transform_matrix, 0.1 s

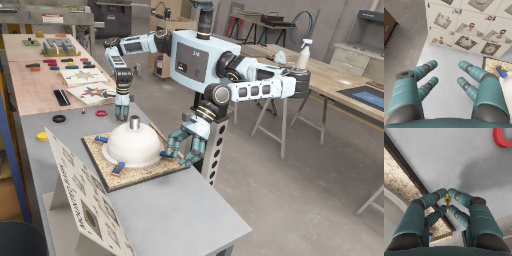R 365 -177 50, 1 -1 -100, -67 -74 0, 0, tips 19 -9 131, 19 7 131, -19 7 130, -19 -9 130. L 555 383 231, 61 -1 -79, -1 -100 0, 38, tips 18 27 131, 19 -27 131, -19 -27 131, -19 27 130. Base. Camera 1048 807 712, -68 -54 -50, -67 73 13
right matrix: 0.740 -0.672 0.008 0.365 -0.672 -0.740 -0.008 -0.177 0.011 0.000 -1.000 0.050; gripper: 0.000; thumb: 0.019 -0.009 0.131; index: 0.019 0.007 0.131; middle: -0.019 0.007 0.130; ring: -0.019 -0.009 0.130
left matrix: 0.789 -0.011 0.615 0.555 -0.009 -1.000 -0.007 0.383 0.615 0.000 -0.789 0.231; gripper: 0.038; thumb: 0.018 0.027 0.131; index: 0.019 -0.027 0.131; middle: -0.019 -0.027 0.131; ring: -0.019 0.027 0.130
base: 0.000 0.000 0.000

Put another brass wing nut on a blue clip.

right matrix: 0.945 -0.327 0.005 0.351 -0.327 -0.945 -0.014 -0.151 0.009 0.011 -1.000 0.078; thumb: 0.019 0.000 0.128; index: 0.019 -0.007 0.125; middle: -0.019 -0.004 0.125; ring: -0.019 0.003 0.125
left matrix: 0.788 -0.011 0.615 0.555 -0.009 -1.000 -0.006 0.383 0.615 -0.001 -0.789 0.231; gripper: 0.037; thumb: 0.018 0.027 0.130; middle: -0.019 -0.027 0.130; ring: -0.019 0.027 0.131
